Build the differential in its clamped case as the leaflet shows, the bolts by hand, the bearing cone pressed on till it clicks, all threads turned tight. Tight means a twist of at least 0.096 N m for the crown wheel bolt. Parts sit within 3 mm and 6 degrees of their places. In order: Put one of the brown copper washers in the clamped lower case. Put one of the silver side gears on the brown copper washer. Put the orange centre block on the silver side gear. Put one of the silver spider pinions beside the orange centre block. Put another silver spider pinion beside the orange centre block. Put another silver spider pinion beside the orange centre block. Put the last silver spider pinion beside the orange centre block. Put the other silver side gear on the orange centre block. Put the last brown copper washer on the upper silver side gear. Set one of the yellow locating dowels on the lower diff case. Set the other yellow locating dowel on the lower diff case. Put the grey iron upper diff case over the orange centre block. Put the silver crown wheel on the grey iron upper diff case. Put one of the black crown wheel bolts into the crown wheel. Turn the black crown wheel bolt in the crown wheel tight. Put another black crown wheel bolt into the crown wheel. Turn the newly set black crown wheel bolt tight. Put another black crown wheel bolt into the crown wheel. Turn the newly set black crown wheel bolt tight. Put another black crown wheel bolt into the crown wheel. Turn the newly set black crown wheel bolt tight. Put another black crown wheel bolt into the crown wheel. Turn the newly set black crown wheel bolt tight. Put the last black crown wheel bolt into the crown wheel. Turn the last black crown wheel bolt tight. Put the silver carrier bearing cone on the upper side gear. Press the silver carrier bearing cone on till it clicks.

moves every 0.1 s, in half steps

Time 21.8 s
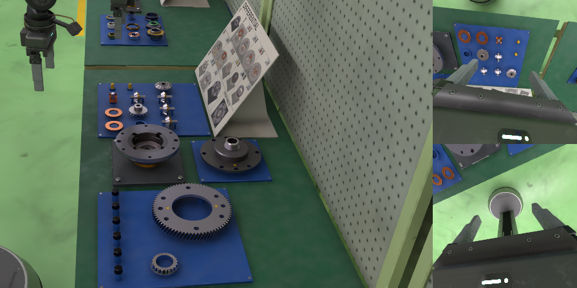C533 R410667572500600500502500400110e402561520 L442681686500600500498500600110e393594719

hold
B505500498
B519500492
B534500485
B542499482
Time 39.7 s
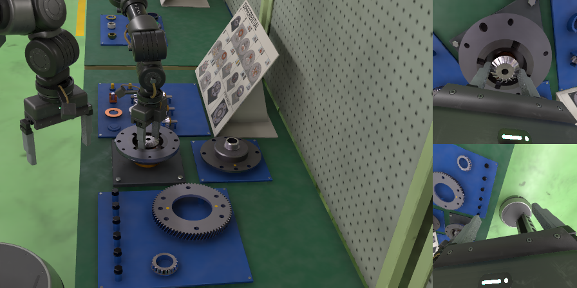C533 R436668495500600500425500434110e394581454 L473726597500600500547500588058e450631647

L500506500
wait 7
L499498501
hold
L499498501
hold
hold
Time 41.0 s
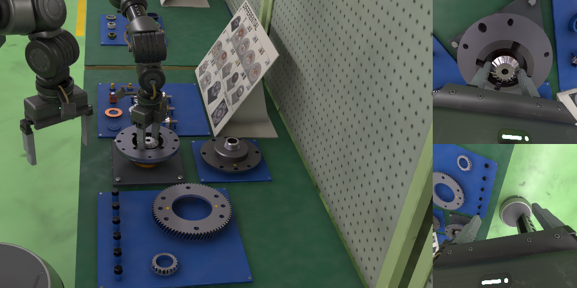C533 R436668495500600500425500434110e394581454 L473727597500600500547500588058e450631647

hold
L499500501
L499504501
L500508500
hold
hold
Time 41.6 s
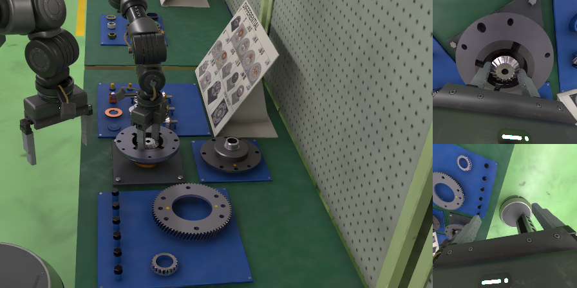C533 R436667495500600500425500434110e394581454 L473728598500600500547500588058e450632647

hold
L497498500
L497496500
L500494500
hold
hold
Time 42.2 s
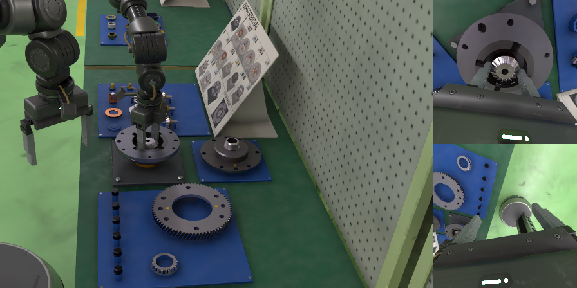C533 R436668495500600500425500434110e394581454 L473727597500600500547500588058e450632647

hold
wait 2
L499500501
L499502501
L499504501
L500502500
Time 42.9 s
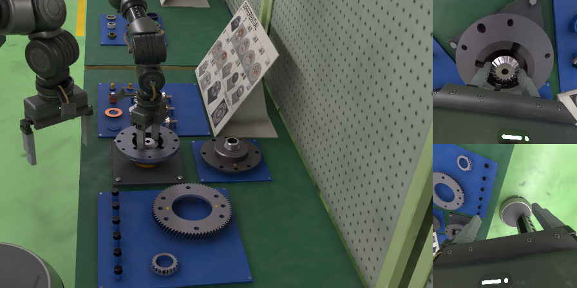C533 R436668495500600500425500434110e394581454 L472728598500600500547500588058e450632647

hold
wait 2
L497500500
hold
L500502500
L500504500
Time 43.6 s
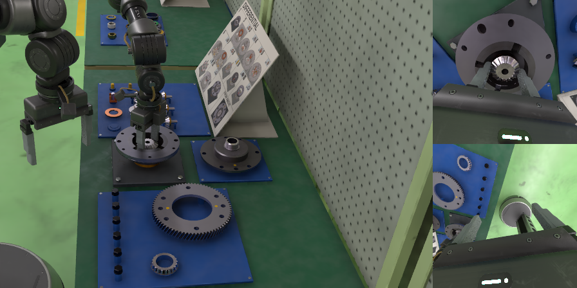C533 R436668495500600500425500434110e394581454 L472729597500600500547500588058e450633647

hold
hold
hold
L500500500
hold
L500504500
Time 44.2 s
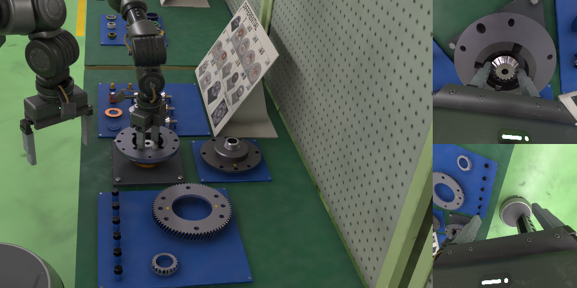C533 R436668495500600500425500434110e394581454 L472730597500600500547500588058e449633647

L500506500
L499510501
L499510501
hold
hold
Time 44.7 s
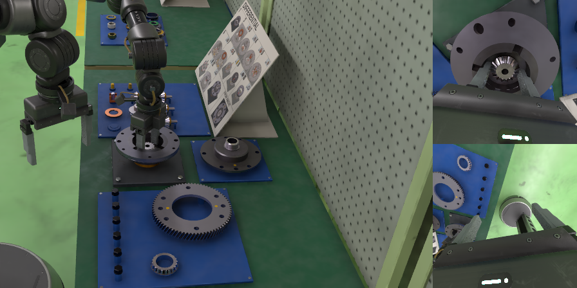C533 R436668495500600500425500434110e394581454 L472732598500600500547500588058e449635647

hold
L500500500500500500510
L500500500500500500505
hold
hold
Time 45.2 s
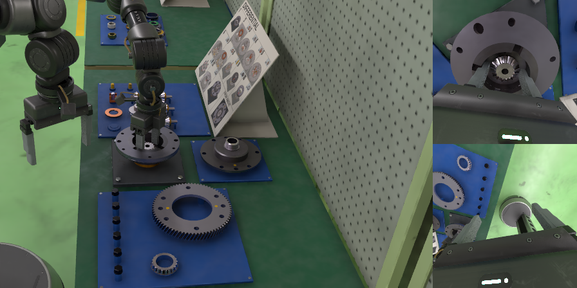C533 R436668495500600500425500434110e394581454 L472732597500600500547500588063e449635647

hold
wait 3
L500480500e501480501
L500458500e503462503
L500436500e505454509
L497430505500502500497e502452517
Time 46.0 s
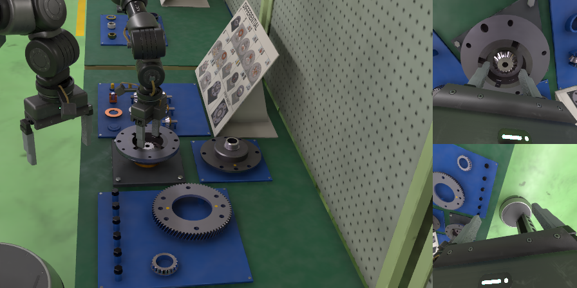C533 R436668495500600500425500434110e394581454 L472723597500600500548500588063e450629648

L484446536500510500500
L471468569500522500495
L458490600501530501500
L453502609500534503497
L450506612500536500500e481488611
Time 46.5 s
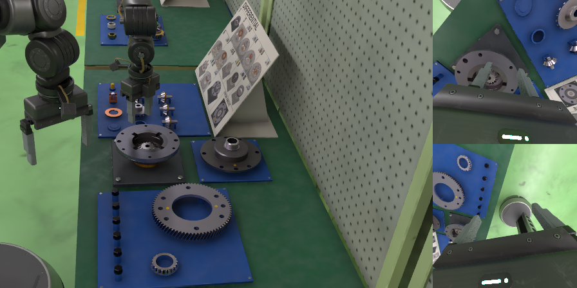C533 R436668495500600500425500434110e393581454 L463717618500600500566500575055e449622668

L450506612500536500497e474488609
L449504611501536501500e469490609
L451504611501536501497e463494603
L450506612501536501500e456494604
L450508612499536501497e446498605
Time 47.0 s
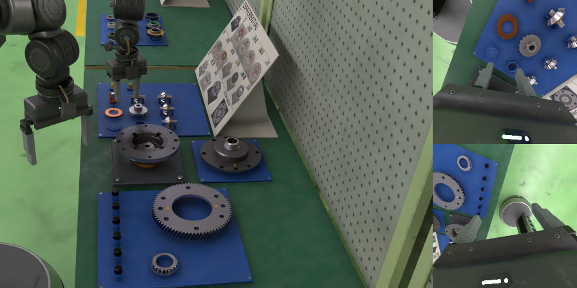C533 R436668495500600500425500434110e394581454 L451719646500600500586500550045e440620696

L451508611499534501500
L451508611500534500497
L453514607501534499500
L456522598501534501500
L465526577501528501500
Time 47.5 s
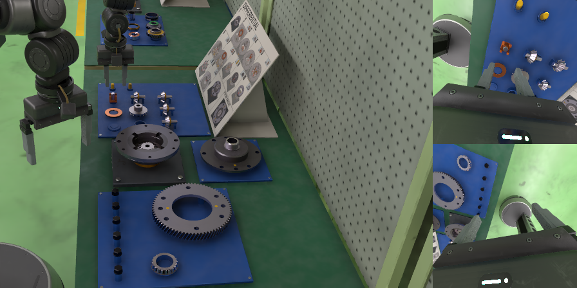C533 R436667495500600500425500434110e393581453 L439723673500600500598500522043e422622721

L477526553500518500500
L489516526500510500500
hold
hold
hold
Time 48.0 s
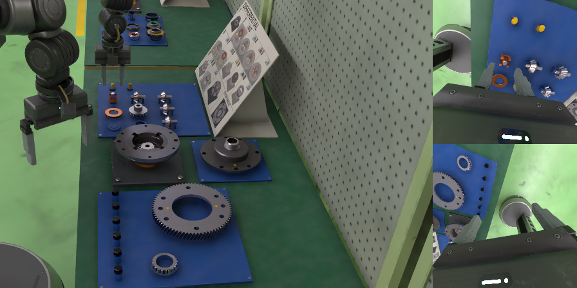C533 R436668495500600500425500434110e394581454 L437725678500600500599500516043e416625726

hold
hold
L500518500
L500536497
L500546497
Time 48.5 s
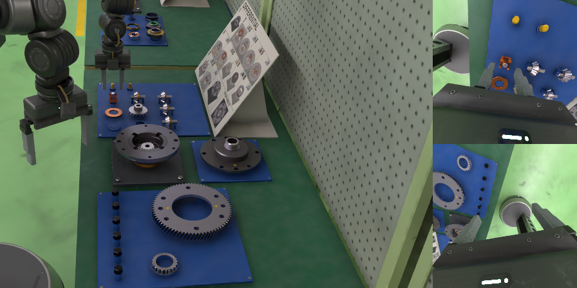C533 R436668495500600500425500434110e394581454 L437730678500600500599500516043e417627726

L501544499
L500536500
L499524501
hold
hold
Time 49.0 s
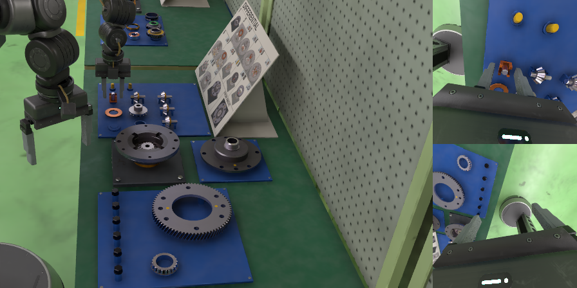C533 R436667495500600500425500434110e394581454 L437737678500600500599500516043e418632725

L500500500
L500500500501500499478
hold
L500500500500500500500
hold
hold
L500500500500500500495
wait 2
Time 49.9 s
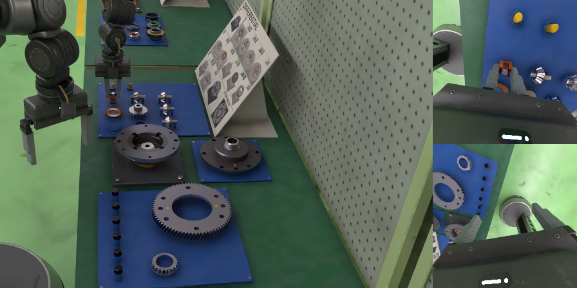C533 R436668495500600500425500434110e394581454 L437737678500600500599500516025e418632724

L500478500
L500452500
L500416497
L503398489500498500500
L521416452500486500500e533444465
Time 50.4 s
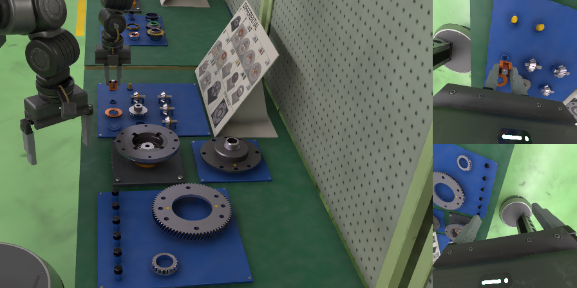C533 R436667495500600500425500434110e394581454 L437722677501600500599499516025e416624727

L539450411501474501500
L552480384501468501500
L558494373499466501500
L556500374500466500500
L552500375500466500500e569500382
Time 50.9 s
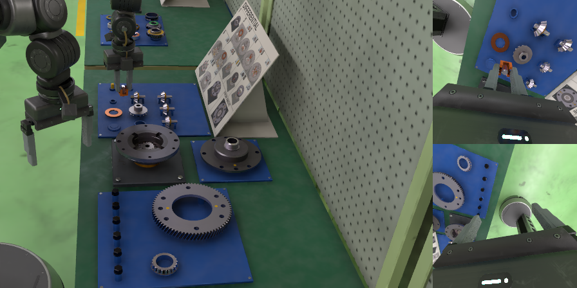C533 R436668495500600500425500434110e394581454 L449716650500600501591500542025e436619702

L552498375499466499500e558500378
L554498374499464499500e548502379
L554500374499464499500
L553502377500466500500
L549500389500470500500
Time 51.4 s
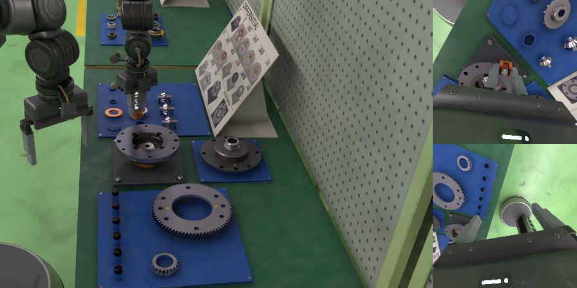C533 R436668495500600500425500434110e394581454 L463716618499600500573500568025e448621671

L544498402499472499500
L536500420500478497500
L529504439500484497500
L518520463499488499500
L511534479
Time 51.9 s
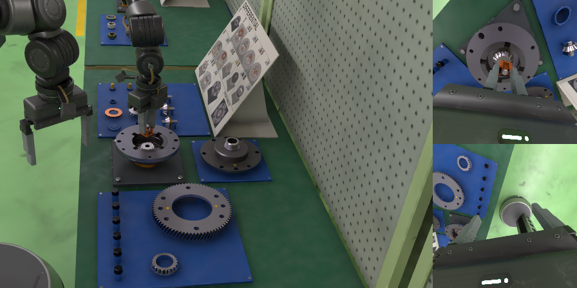C533 R436668495500600500425500434110e394581454 L471717599500600500560500580025e450625650

L505536493e499518484
Re501502499 L501526499500500500500e499512490
L500512500
L497506500
hold
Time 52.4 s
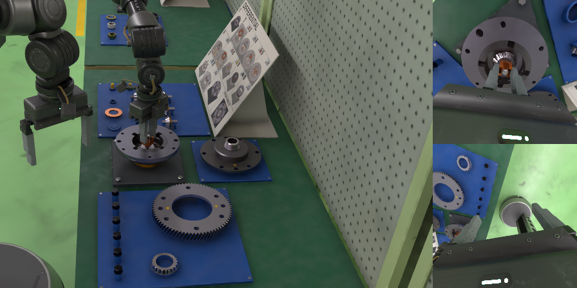C533 R436668495500600500425500434110e394581453 L472723598500600500559500581025e450629648

hold
hold
hold
L500502500
L500510500500498500500
L500516500
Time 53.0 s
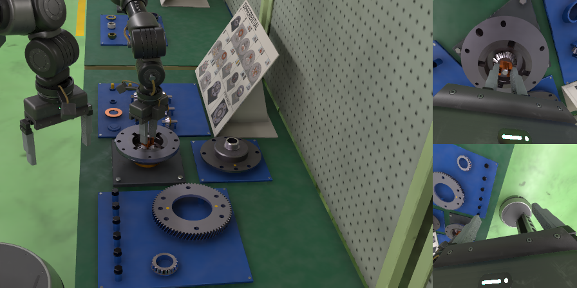C533 R436668495500600500425500434110e394581453 L472725598500600500558500581025e450629648

L500512500
hold
hold
L500502500500500500510
L500502500500500500507
hold
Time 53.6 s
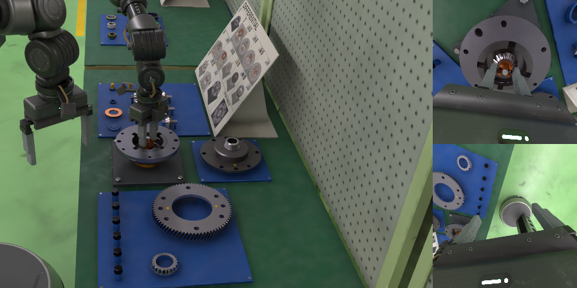C533 R436668495500600500425500434110e394581453 L472726597500600500558500581032e450630648

hold
hold
hold
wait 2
L501474501
L501452507500498500504
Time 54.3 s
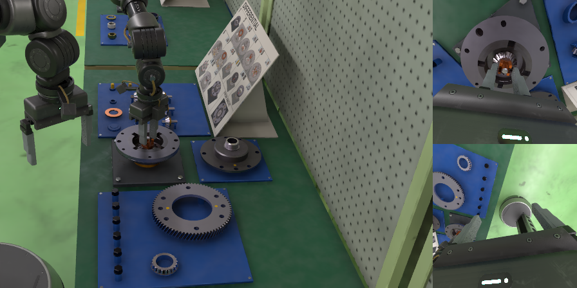C533 R436668495500600500425500434110e394581453 L473722598500600500558500581032e450629648

L509450537500484500500
L517468573500468500509
L527486602500456500500e498488588
L529498613500452500505
L530504618500448500500
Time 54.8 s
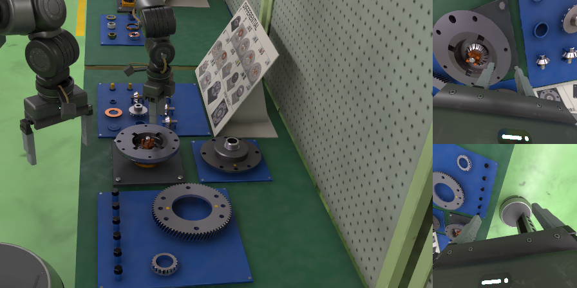C533 R436668495500600500425500434110e394581453 L478717619500600500529500596046e449625665

L530506618500446500504
L528518612500448500500
L526530601500452500500e485518562
L518536577500460500500
L513532550500472500500
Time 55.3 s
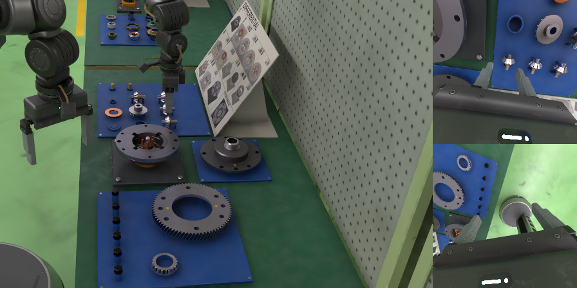C533 R436667495500600500425500434110e393582453 L484723644500600500488500599050e445629683

L506522522500486500500
L503508506501494499503
hold
hold
hold
hold
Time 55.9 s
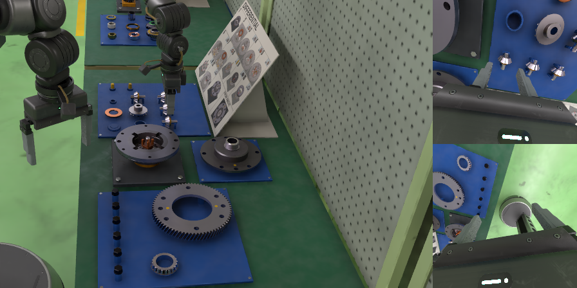C533 R436668495500600500425500434110e393581453 L485725645500600500483500599053e445631684

hold
hold
hold
L500518500
L500538500500502500500
L500550500
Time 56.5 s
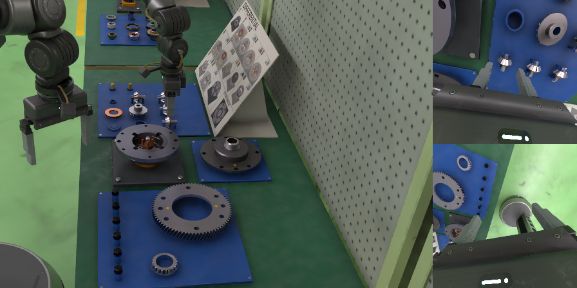C533 R436668495500600500425500434110e393581453 L484728645500600500484500599053e445634684

L501548501
L501538501
L500526500
L499514499
hold
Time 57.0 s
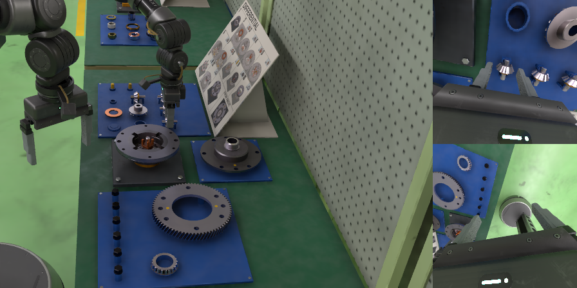C533 R436668495500600500425500434110e393581453 L485737645500600500484500599053e445639682

hold
hold
L501498501500500500478
hold
hold
hold
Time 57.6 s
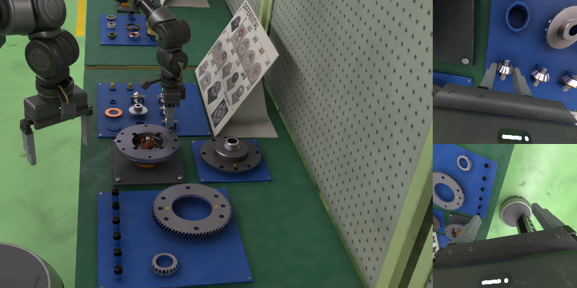C533 R436668495500600500425500434110e394581453 L485737645500600500484500599035e445639682

hold
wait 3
L500478500
L500454500
L500418500e502444514
L497398494499502501500e501430513
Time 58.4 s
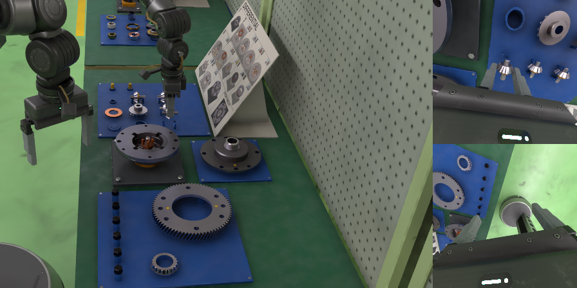C533 R436668495500600500425500434110e393582453 L485726645501600500485500599035e445634684

L494402463500516500500
L490428426501532501500e514442453
L486462392501546501500e520454418
L487484375501552501500e521472403
L484498369500556500500e517490396
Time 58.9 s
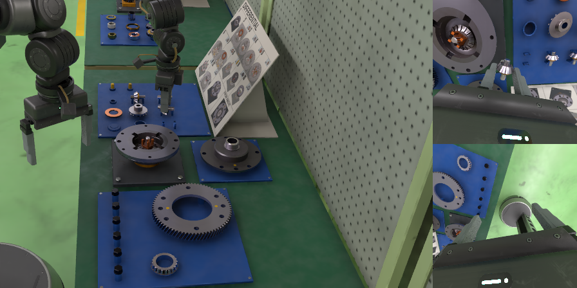C533 R436667495500600500425500434110e393582453 L482713622500600500519500598035e448621671

L483500373500554500500e511496396
L483502389500548500500e505498404
L487500404500542500500e499498409
L489502421500534500500e497500428
L493508439499526499500e496504445
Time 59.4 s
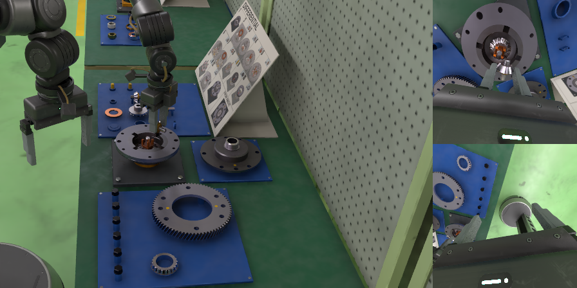C533 R436668495500600500425500434110e394581453 L479714597500600501554499584035e449620646

L495524461497516500500
L498538483500508500500
L499538496
L501526499
L500512500
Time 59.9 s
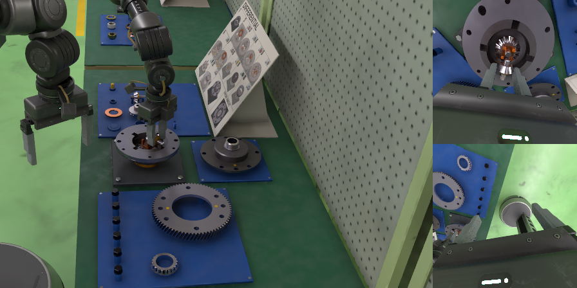C533 R436668495500600500425500434110e394581453 L478722593500600500558500581035e449626640

hold
L499498501
hold
hold
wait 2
L497500500500502500500
